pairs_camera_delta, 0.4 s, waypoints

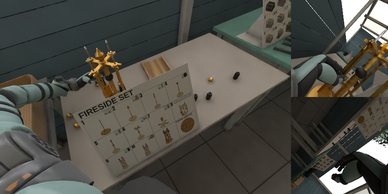R 612 240 321, 72 -58 38, -68 -50 54, 16, tips 13 25 105, 20 54 105, 6 53 105. L -213 -82 650, 93 23 -29, -35 75 -55, 4, tips 12 -30 104, 18 -47 105, 3 -48 105. Base. Head 32 44. Camera 597, -9 -61 -79

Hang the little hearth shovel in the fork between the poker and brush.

R: position x=+0 y=+0 z=+0 rotation rx=+0.1 ry=+0.0 rz=+0.0 grip=-1 thumb thumb_x=+0 thumb_y=+0 thumb_z=+0 index index_x=+0 index_y=+0 index_z=+0 middle middle_x=+0 middle_y=+0 middle_z=+0 | L: position x=+0 y=+0 z=+0 grip=+7 thumb thumb_x=+0 thumb_y=+4 thumb_z=+0 index index_x=+0 index_y=-5 index_z=+0 middle middle_x=+0 middle_y=-4 middle_z=+0 | base forward=+0 left=+0 turn_left=+0.0 | head pan=-0.1 tilt=+0.0
